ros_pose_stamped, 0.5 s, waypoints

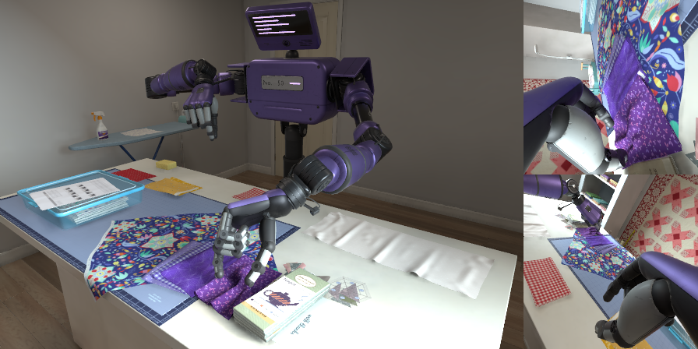R 581 -83 244, 0 18 -98, 88 46 8, 25, tips 26 46 218, 37 118 220, 2 76 129, -18 70 116, -38 68 104. L 1126 544 50, 68 20 -71, -31 95 -3, 35, tips 26 -40 218, 27 -125 219, 11 -76 130, -17 -70 116, -38 -68 104. Camera 1711 1101 591, -74 -59 -32, -62 79 -2
right_pose: {position: {x: 0.5807, y: -0.0829, z: 0.2441}, orientation: {x: -0.512, y: -0.854, z: -0.076, w: 0.046}}
right_gripper: {position: 0.0249}
right_thumb: {thumb_x: 0.0261, thumb_y: 0.0460, thumb_z: 0.2180}
right_index: {index_x: 0.0368, index_y: 0.1183, index_z: 0.2198}
right_middle: {middle_x: 0.0025, middle_y: 0.0758, middle_z: 0.1292}
right_ring: {ring_x: -0.0183, ring_y: 0.0703, ring_z: 0.1160}
right_little: {little_x: -0.0376, little_y: 0.0685, little_z: 0.1044}
left_pose: {position: {x: 1.1265, y: 0.5441, z: 0.0498}, orientation: {x: -0.150, y: 0.912, z: 0.045, w: 0.378}}
left_gripper: {position: 0.0347}
left_thumb: {thumb_x: 0.0265, thumb_y: -0.0395, thumb_z: 0.2176}
left_index: {index_x: 0.0267, index_y: -0.1249, index_z: 0.2194}
left_middle: {middle_x: 0.0110, middle_y: -0.0759, middle_z: 0.1296}
left_ring: {ring_x: -0.0174, ring_y: -0.0700, ring_z: 0.1156}
left_little: {little_x: -0.0376, little_y: -0.0685, little_z: 0.1045}

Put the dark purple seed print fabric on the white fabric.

right_pose: {position: {x: 0.5807, y: -0.0830, z: 0.2441}, orientation: {x: -0.512, y: -0.854, z: -0.076, w: 0.047}}
right_gripper: {position: 0.0246}
right_thumb: {thumb_x: 0.0261, thumb_y: 0.0461, thumb_z: 0.2180}
right_index: {index_x: 0.0353, index_y: 0.1172, index_z: 0.2198}
right_middle: {middle_x: 0.0025, middle_y: 0.0759, middle_z: 0.1297}
right_ring: {ring_x: -0.0173, ring_y: 0.0703, ring_z: 0.1160}
right_little: {little_x: -0.0369, little_y: 0.0685, little_z: 0.1044}
left_pose: {position: {x: 1.1276, y: 0.5420, z: 0.0527}, orientation: {x: -0.181, y: 0.911, z: 0.058, w: 0.366}}
left_gripper: {position: 0.0294}
left_thumb: {thumb_x: 0.0265, thumb_y: -0.0455, thumb_z: 0.2176}
left_index: {index_x: 0.0267, index_y: -0.1199, index_z: 0.2194}
left_middle: {middle_x: 0.0109, middle_y: -0.0762, middle_z: 0.1301}
left_little: {little_x: -0.0369, little_y: -0.0684, little_z: 0.1038}
